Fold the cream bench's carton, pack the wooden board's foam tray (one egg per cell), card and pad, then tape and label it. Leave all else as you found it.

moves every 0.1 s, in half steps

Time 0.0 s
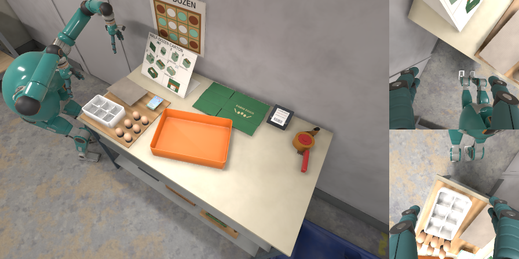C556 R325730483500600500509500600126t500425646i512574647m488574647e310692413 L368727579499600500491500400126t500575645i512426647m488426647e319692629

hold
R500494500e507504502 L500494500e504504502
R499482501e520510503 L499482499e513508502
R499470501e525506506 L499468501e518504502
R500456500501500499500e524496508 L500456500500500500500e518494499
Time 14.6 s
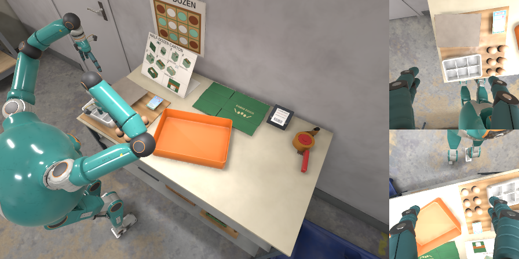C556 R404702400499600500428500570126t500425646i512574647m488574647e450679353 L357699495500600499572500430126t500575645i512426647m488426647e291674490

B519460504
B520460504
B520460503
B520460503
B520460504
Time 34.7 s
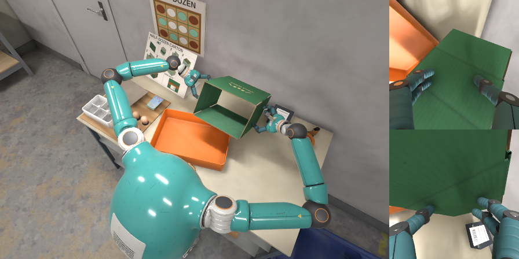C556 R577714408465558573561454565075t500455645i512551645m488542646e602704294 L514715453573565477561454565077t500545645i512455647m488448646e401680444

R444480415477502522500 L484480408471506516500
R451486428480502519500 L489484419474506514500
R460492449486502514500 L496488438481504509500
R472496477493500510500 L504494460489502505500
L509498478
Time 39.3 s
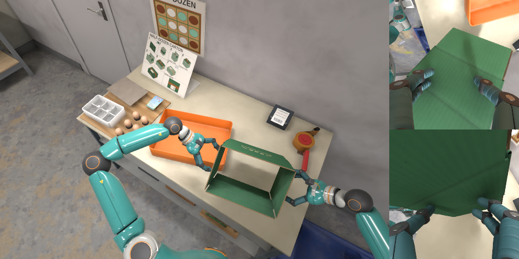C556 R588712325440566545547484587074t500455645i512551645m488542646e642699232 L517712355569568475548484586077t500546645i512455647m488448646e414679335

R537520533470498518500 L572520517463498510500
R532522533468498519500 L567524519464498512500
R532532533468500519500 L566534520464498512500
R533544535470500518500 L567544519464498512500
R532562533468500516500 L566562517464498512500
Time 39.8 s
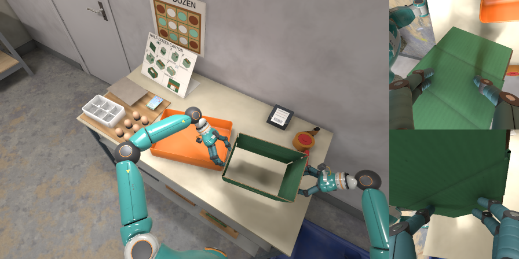C556 R603721332428566523547521586074t500455645i512551645m488542646e639706248 L533721362560564451547521585077t500546645i512455647m488448646e438685347

R529576533468500516500 L562576516464496512500
R523584530471500516500 L556584513466496510500
R516580526473502515500 L551582510470496509500
R504566518481502509500 L538568502479496507500
R494550514491500505500 L527552496489498503500
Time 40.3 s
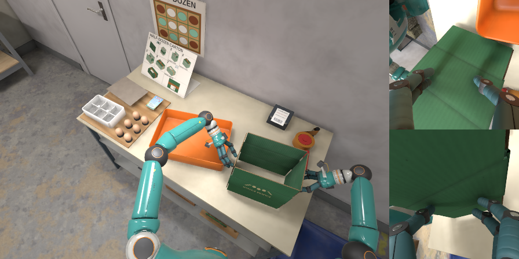C556 R613741337420560506543549576074t500455645i512552645m488542646e631714264 L542741368555553435543548576077t500546645i512455647m488449646e460701351

R487536510 L523536492496498501500
R486526508t500502500i500493501 L519526491
R484514510 L519514491
hold
Lt500499501i500501500m500508501
hold
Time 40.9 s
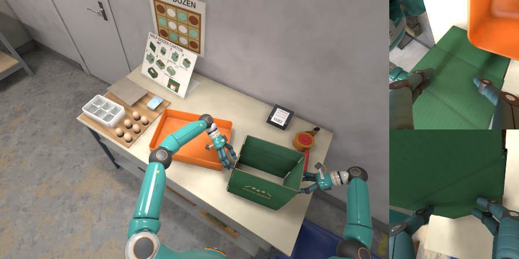C556 R613746338420559506542550576075t500453644i512550645m488542646e630716266 L543746368555553435543550576076t500545645i512455647m488448646e462705351

R486506505t500504501 L516504490e504492499
R500504500t500502501i500496501m500501500 L500500497t500501500i500499500m500507501
R514500495t500506501i500494501m500496500 L483492505503502500500t500505500i500496500m500504501
R520478492506500492500t500505500i500493501m500495500e512478486 L471464513521510493500t500514500i500486500m500492500
R520450495515500483500t500505500i500494500e520460475 L470430515543520487500t500521500i500479500m500480500
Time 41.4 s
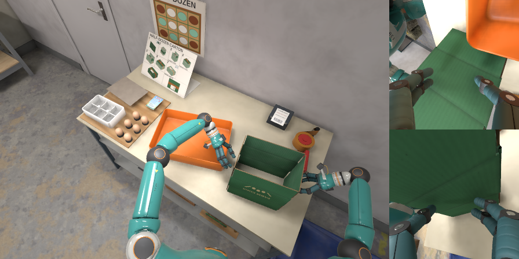C556 R616745337421561507543548577067t500458645i512544646m488539646e631715265 L540743370554555437546543577083t500550646i512451647m488450647e459701351

R511426500522500482500t500505500i500495500m500495500 L476406512558528483500t500525500i500475500m500477500
R504414504526502481500t500505500i500495500m500495500 L481400512566532482500t500517499i500483499
R504406507529506484500t500505500i500495500m500495500 L483396514568534482500t500508499m500492499
R504410507527510488500t500505500i500495500m500495500 L483396511568532482500t500502499
R501424504524510494500t500505500i500495500m500495500 L484396510564530483500t500501500
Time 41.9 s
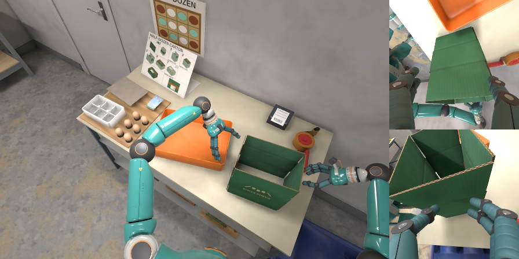C556 R618722338432569525552521583052t500465645i512537646m488533646e636704255 L534717373551578463571486569126t500574646i512426647m488427647e448680347

R501442504518508496500t500505500i500495500m500495500 L487398512561528486500
R501470504510504499500t500505500i500495500m500495500 L501414513562530490500e486448477
Rt500505500i500495500m500495500e503492492 L518436510561534494500e500456480
R500502500t500505500i500495500m500496500 L544472505557538501500
Rt500505500i500495500m500496500 L565506499552542508500
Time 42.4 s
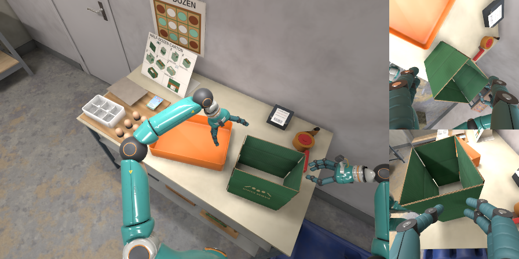C556 R618714339434567534555513582038t500473645i512530646m488525646e637701252 L537697377551586495584452524126t500575646i512426647m488426646e447668342

Rt500505500i500495500m500496500 L582534488545546512500
Rt500505500i500495500m500496500 L587548481541544514500
Rt500505500i500495500m500496500 L575546481534538512500
Rt500505500i500496500m500496500 L556536483527532511500
Rt500505500i500495500m500496500 L527520491514518506500
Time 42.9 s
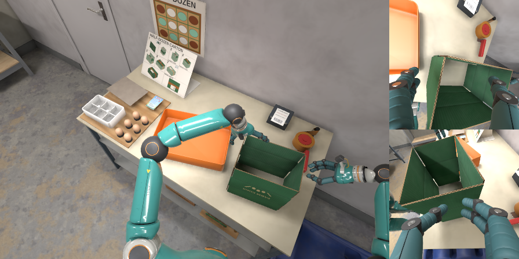C556 R618714339434567534555513582024t500480645i512523646m488520646e637701252 L557708373541591509589462474126t500575646i512426647m488426646e464669342

Rt500505500i500496500m500496500 L509508497
Rt500505500i500496500m500496500
R500500500t500505500i500496500m500496500
Rt500505500i500496500m500496500
Rt500505500i500496500m500496500
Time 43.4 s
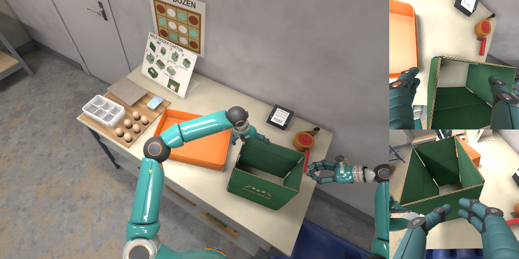C556 R618714339434567534555513582011t500488645i512517646m488514646e637701252 L558709373541591510588463471126t500575646i512426647m488426646e465669342

Rt500505500i500496500m500496500
Rt500505500i500495500m500496500
Rt500504500i500495500m500496500
R491500503i500495500m500496500 L507500496
R477500508i500495500m500495500 L522500488
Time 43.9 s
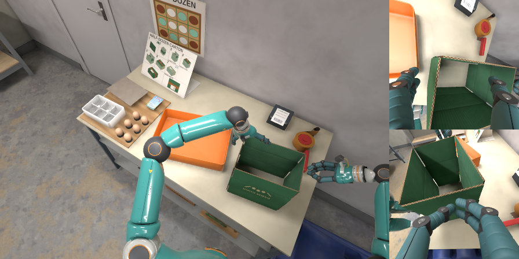C556 R617714339434567534555513582000t500494645i512510646m488508646e637701252 L558709373541591510589463471126t500575646i512426647m488426646e465669342

R460502513i500495500 L537502481
R447504520i500495500m500497500 L550506477
R441512523t500510496i500493497m500493497e496504510 L554510476
R441524523t500520489i500486493m500485493e496510510 L549514479
R444536520t500521487i500485492m500484491e497516508 L543524481m500506503
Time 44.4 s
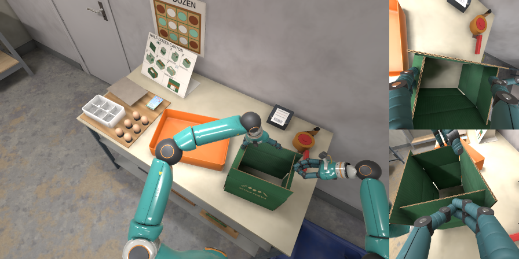C556 R604717344434567534556513582000t500498644i512504645m488504646e636703255 L570710367540591510589464471126t500575646i512425646m488420643e476669339

R452548516t500513493i500491496m500489495 L541534483501498501500m500509504
R464554509t500507496i500495498m500493497 L539546485504496510500m500510505
R479552504t500501499i500499500m500499500 L538558491505494520500m500511505
R489546500t500498500i500502500m500501500 L534564495505494528500m500511505
R496536498i500502500m500501500 L526562498508494531500m500510504
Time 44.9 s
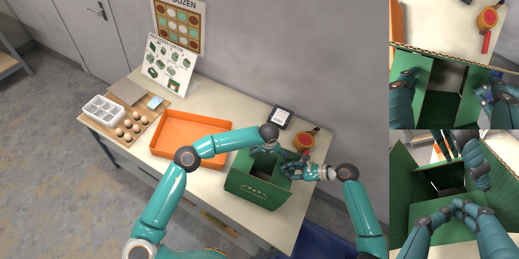C556 R596728347434567534555513582000t500497644i512505646m488504646e636708255 L580722364525596514594479474126t500575646i512426646m488424646e494674333

R500524500i500501500 L518554499508494526500m500509503
R500514500500500500500 L511544500507498519500m500509503
L507538502504500513500
L506534503503500511500
R502494496499500501500 L503528503503500509500
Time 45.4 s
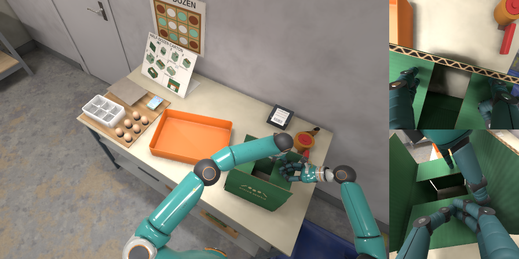C556 R595731347434567534555512582000t500497644i512506645m488504645e637710254 L582733363506598520597499475126t500575646i512426646m488426647e509681325

R500468486500500506500 L503518503
R498436477501502507500
R499412470501504507500e509462475
R495406463501504510500i500499500e509460472
R487414454501504510500e511466462
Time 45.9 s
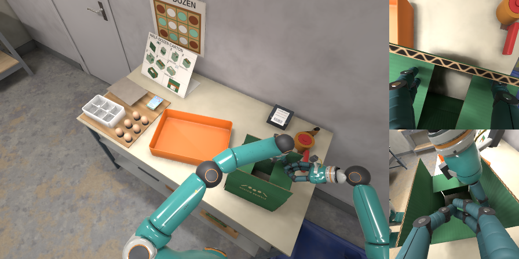C556 R594713340431562536557515581000t500497644i512506645m488505646e639703249 L582734364505598521597500475126t500576645i512426646m488427647e510682325

R472440444501502510500 Lt500498500m500507502
R455470430503502511500 L500508500t500498501
R448492425501502510500 Lm500506502
R452502432500502508500 Lm500504501
R464504454500502508500 Lt500498501m500503501
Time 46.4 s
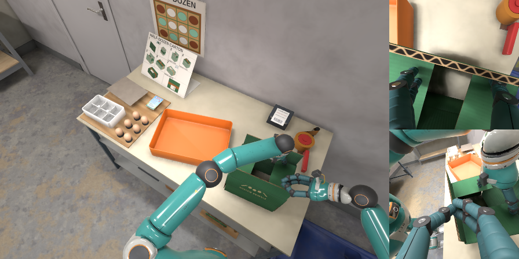C556 R583705322427556539557519580000t500496644i512505646m488505646e642699231 L582734364506598521597500475126t500576646i512426646m488429648e510682325

R484504480 Lm500502501
hold
Lm500501500
Lt500498500m500501500
Lm500499500
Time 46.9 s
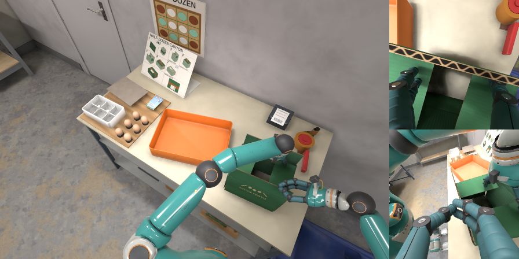C556 R580705319426554540557520579000t500496644i512505646m488505646e642698228 L582734364506598521597499475126t500575646i512426646m488429647e510682325

R501500501
R503500503 Lm500499500
hold
Lm500498499
hold
hold
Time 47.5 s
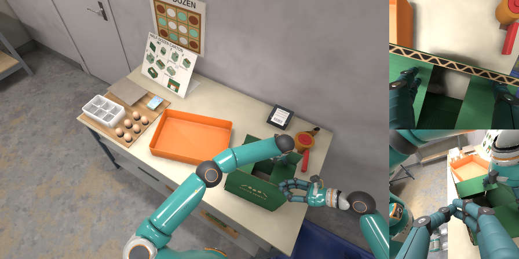C556 R581705320426554540557520579000t500496644i512505646m488505646e642698228 L582734363506598521597499475126t500575645i512426646m488428647e510682325

R483508500500506500500 Lm500497499
R468514498500514500500 Lt500499501
R473520498 Lm500497499
R490520504499504501500e501498499
R511520526491506505500e500502517
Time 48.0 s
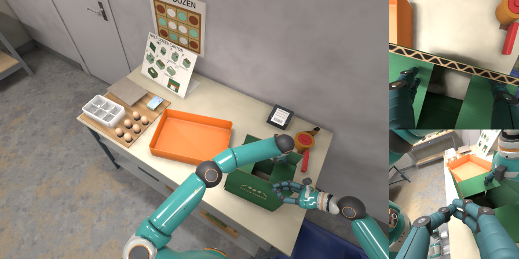C556 R576709320429554544563522575000t500496644i512505645m488504645e642697227 L582734363506598521597499475126t500575646i512426646m488426647e510682325

R523518547486512508500e499514537
R527524554483514511500e497520547 Lm500498499
R527534554483514511500
R524540549487520507500m500502501
R519546540491526503500 Lm500498499
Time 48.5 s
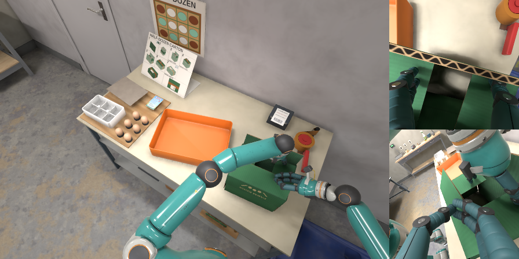C556 R583716334432555548572535560000t500496644i512505645m488503645e642701235 L582734364506598521597499475126t500575646i512426646m488426646e510682325

R512546530497532494500
R508546523500534489500 L497504503500502500500
R504542516500532486500 L487488507506508492500
R501540510500532486500t500501499m500503500 L476468512513514485500t500497500i500503500m500502500e421444542
R497538506500532486500 L464446515519520476500t500488500i500511500m500512500e396430544
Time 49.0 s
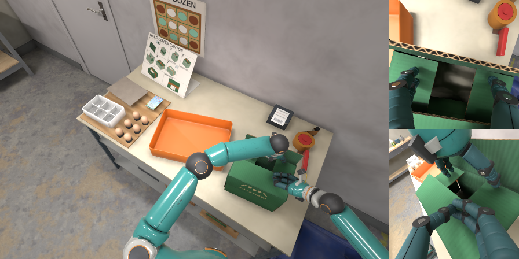C556 R585726339456561566590526535000t500496644i512505645m488503645e642698233 L579729365515595527595494468126t500573646i512428647m488427646e501676330

R496538501499530484500t500500499m500503501 L461430515523526469500t500491503i500508503m500509503e376432541
R496526501497522489500 L462414512526528464500t500478504i500517504m500518504
R499516501499510496500 L466410508525530462500t500501499i500503499m500503500
L473410506526532464500t500504497i500498498m500500498
L483408508528530462500t500507496i500496497m500496497
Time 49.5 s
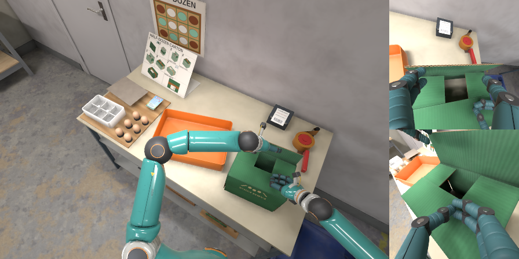C556 R585730339469564571595520523000t500495643i512505645m488503644e641696234 L571705368554574539576476440109t500564646i512437648m488438647e468662337

L497430517528530462500t500494500i500504500m500504500
R500508500 L513460529528530462500t500479502i500517502m500516502
L520500530525526465500t500501500i500499500m500498500
L519536523520522472500i500494499m500494499e475546523
L511542512513514482500e485536517
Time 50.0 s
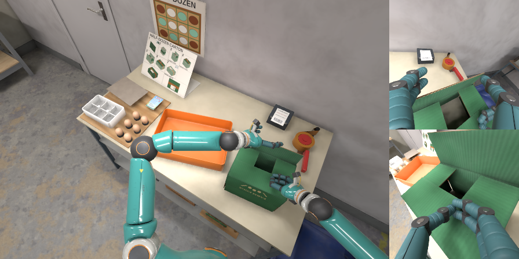C556 R585730339469564571595520523000t500495643i512505645m488503644e641696234 L575701374582544536551472419105t500561647i512440648m488440647e454670343

Le490516507
L501502501500502497500
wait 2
L500502500
hold
L499504501
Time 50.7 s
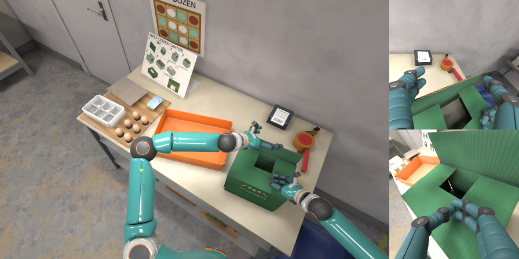C556 R585730339469564571595520523000t500495643i512505645m488503644e641697234 L575702374584542536549472418109t500564646i512438647m488438647e453672344

L500514503
L501522501
L501524499
Rm500503502 L499520496t500498500
L489516483t500499500i500501500
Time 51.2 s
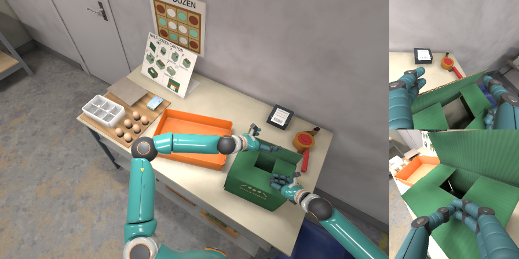C556 R585730339469564571595520523000t500495643i512505645m488503644e641697234 L575707374584542536549472418108t500563646i512438647m488438647e453675345

L481514468i500499500
L474524456t500495500i500503500m500503500
L470534451t500489501i500508501m500508501e469518505
L470548451t500478501i500516502m500516502e473524506
L473558457t500478500i500517501m500517501
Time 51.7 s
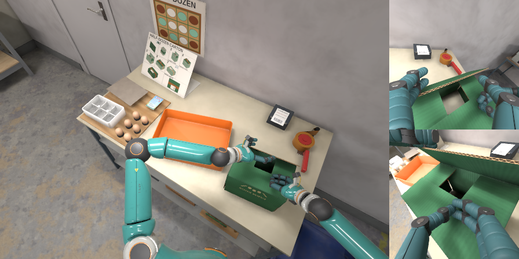C556 R584730339469564571595520523000t500495644i512505645m488503644e641696234 L569712363583542536549474417089t500551647i512445648m488445648e446678346

L480566464t500480498i500517500m500517500
L485566473t500490498i500509499m500512499
L492558483t500519499i500488498m500490498
L497546491m500485498
L499530496m500483498e503514503
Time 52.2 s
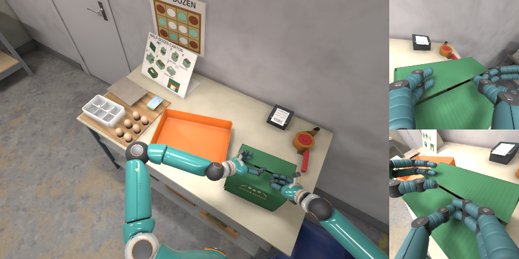C556 R584730339469564571595520523000t500495644i512505645m488503645e641697234 L565726356584542536549473417081t500550646i512450647m488453647e444689349

Lm500484498e500500500
L498508504m500485498
Lt500501500m500487498
Lm500486498
hold
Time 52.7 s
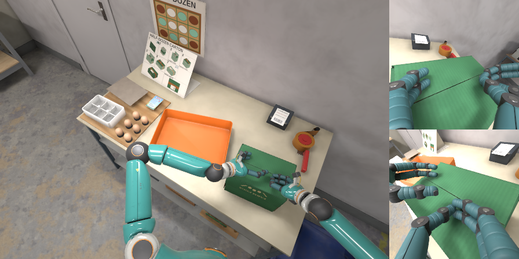C556 R584730339469564571595520523000t500495644i512505645m488503645e641697234 L565727356584541536549473417093t500556645i512445646m488446646e444689349

R500498500 L498500507
R499474496 L500474508m500486498
R496446487499502499500m500503501 L505442514m500489499
R491424473 L514418526m500493499
R494418462 L513416540m500498500
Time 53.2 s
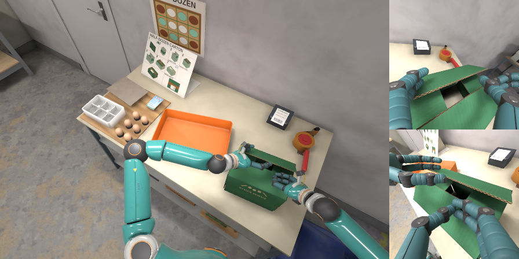C556 R583717335470564571595520522000t500495643i512505645m488505646e641693233 L567713360583542536549472418100t500556645i512445646m488433645e444681346

R507426452497500500500 L499434551503502503500m500506501
R525450451490504498500t500499500i500501500m500502500 L474460560504506504500m500510501e475458480
R555488462479510498500t500490502i500510502m500510502 L449486565506508506500m500509501
R577520474469516496500t500477502i500518501m500521501 L431506563510510507500
R587536478463518496500t500474501i500524501m500524501 L418518553508510509500
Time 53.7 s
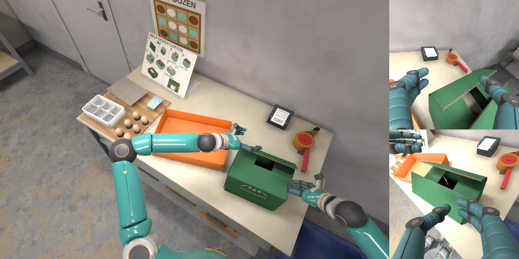C556 R596711323477576560597521510020t500480646i512516647m488519647e640687223 L555707376583545532545479413095t500557645i512445646m488443646e436672341

R588540480463518496500 L410516536508510509500
R587544481465520498500 L401516517508510509500
R585550482465520498500t500497500m500503499e500502514 L392518506508510509500
R584554487463518496500 L391516499510510510500
R581556489465518495500 L393516494510512510500m500501500
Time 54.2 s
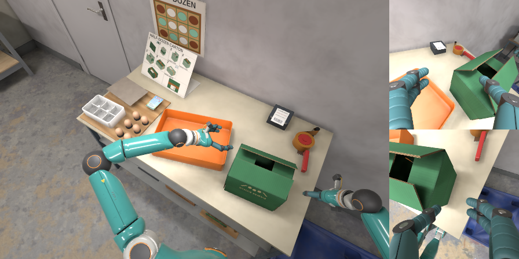C556 R618723318486592537597520489047t500467645i512531647m488532647e640688226 L529711379583548529539488409095t500557645i512445646m488444646e412678333

R582560491466518496500t500501500m500499500 L396514492508512509500
R581564492466518496500 L396516486508512509500
R577568493468516495500 L399514478510512510500
R567570497469516496500 L400512468510512510500
R552570503468518495500 L403512459508512509500
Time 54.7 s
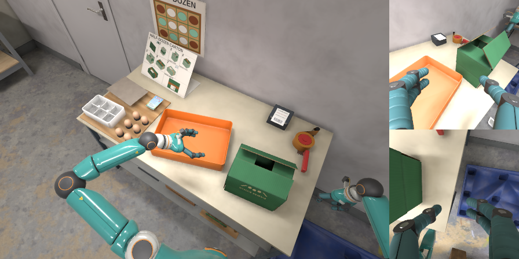C556 R640743315492600505594509466046t500468645i512531647m488531647e641694237 L498715372581553524528500404095t500557645i512445646m488444646e392683316

R535566511468516495500 L405512452508510509500
R518560516472514496500 L407510448508510509500
R508546514480510497500 L414508450508512509500e457520417
R504524507 L428508456505510509500
L450506468503506506500
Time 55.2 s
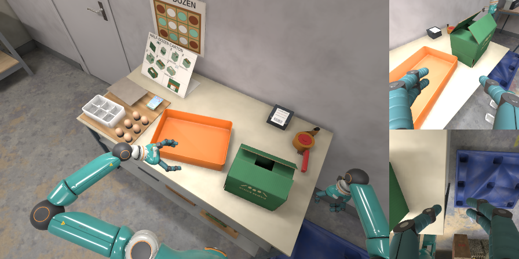C556 R644754318494599487590500457046t500468645i512531647m488531647e637700251 L475717359580557520519509402095t500557645i512445646m488444646e379687293

R500502500 L476506484
L496502498500502500500
hold
hold
L500500500
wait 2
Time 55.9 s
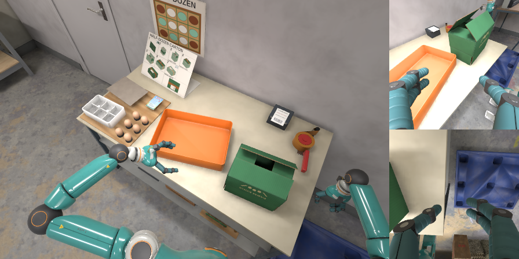C556 R644755318494599487590500457046t500468645i512531647m488531647e638700251 L474718358580557520518509402095t500557645i512445646m488444646e378688290

R499500499
hold
hold
hold
B502500500
B511499501
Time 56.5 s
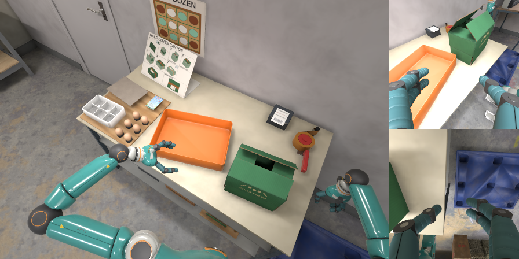C556 R644754318494599488590500457046t500468645i512531647m488531647e638700251 L474717358580557520518509402095t500557645i512445646m488444646e378688291

R501500501 B524496502
B537494503
B548493504
B555492505
B559491506
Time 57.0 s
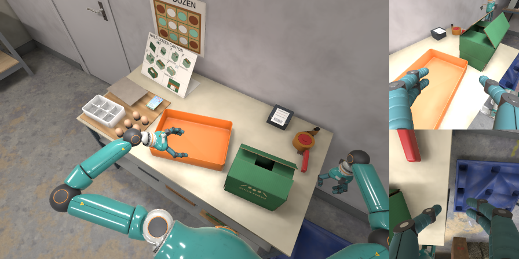C556 R656754341494599487591500458046t500468645i512531647m488531647e649700271 L485718379579557521519509402095t500557645i512445646m488444646e389688307

B559491505
B556491505
B549492504
B539494504
B527496503
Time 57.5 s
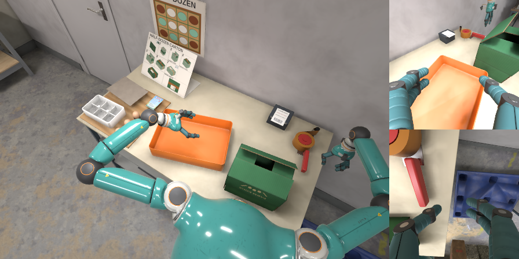C556 R669755367494599487592500460046t500468645i512531647m488531647e663700299 L497718402579557522521509403095t500557645i512445646m488444646e403688330

B514498501
hold
hold
hold
hold
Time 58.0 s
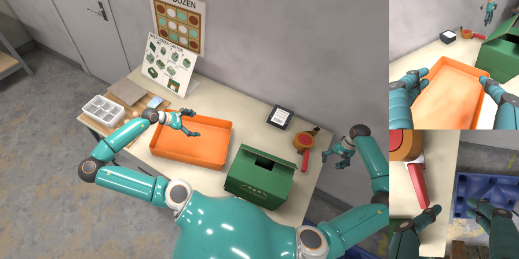C556 R669754368495599487592500460046t500468645i512531647m488531647e665700302 L497717403579557522521509403095t500557645i512445646m488444646e404688333

hold
hold
hold
R504500524501508501500
R509502553503518506500
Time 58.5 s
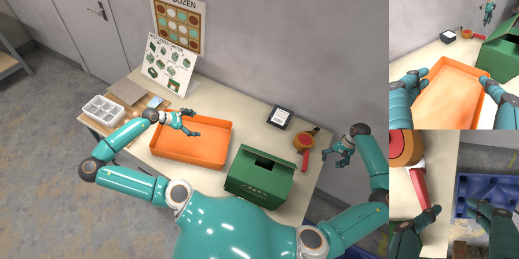C556 R670754372493599488590501456046t500468645i512531647m488531647e664700304 L498717403579557522521509403095t500557645i512445646m488444646e404688333

R509502577504526507500
R509500588506532506500
R502502581507530504500
R495502568506526503500
R493500562504522502500
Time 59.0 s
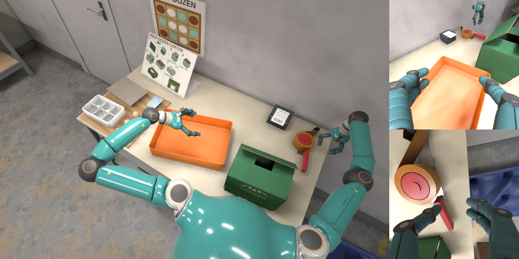C556 R671754393485599496575509434046t500468645i512531647m488531647e651703325 L498718404579557522521509403095t500557645i512445646m488444646e405688333

R480500555503514500500
R466502549502506496500
R467502532500496494500
R472498505499486496500
R476498487497480497500
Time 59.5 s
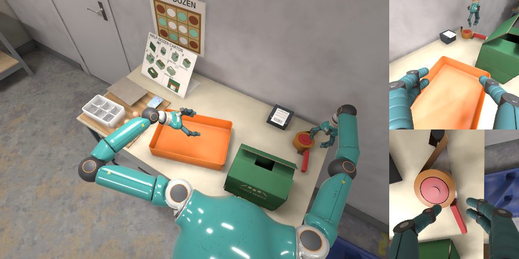C556 R663754401488599495577506436046t500468645i512531647m488531647e640703336 L498718404579557522521509403095t500557645i512445646m488444646e404688333

R478500482497480497500
R475500485497480497500
R472498485494478497500
R468498472494472497500e526492472
R466500464494472497500e532490467
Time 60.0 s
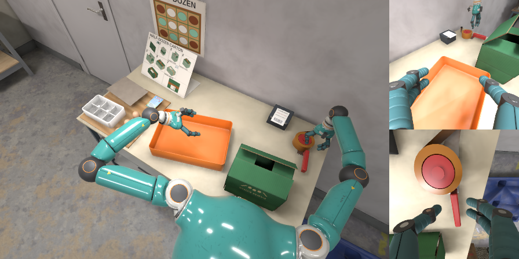C556 R656754396493599490588502453046t500468645i512531647m488531647e648703328 L498718404579557522521509403095t500557645i512445646m488444646e404688333

R478500474496482498500
hold
hold
hold
R499524499
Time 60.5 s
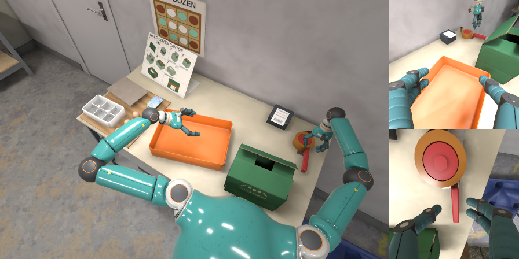C556 R653754393495599487592500460046t500468645i512531647m488531647e651702326 L498718404579557522521509403095t500557645i512445646m488444646e404688333

R499552496t500503500i500497500m500497500
R499572496t500506499i500495499m500496499
R497574497t500503500i500496500m500497500
R499564499t500504500i500495500m500495500
R500546500t500504500i500496500
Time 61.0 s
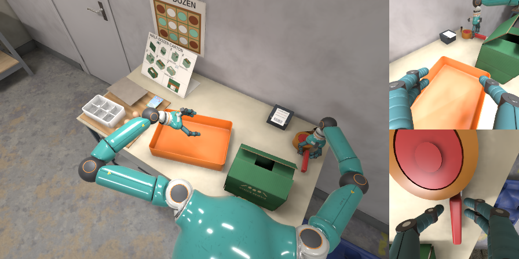C556 R653772392495599487592500460038t500472645i512526647m488527646e651711325 L498718404579557522521509403095t500557645i512445646m488444646e404688333

R500524500t500502500i500499500m500499500
Rt500509498i500493498m500493498
Rt500501500i500499500m500498500
Rt500505499i500495499m500496499
Rt500512496i500489497m500490497
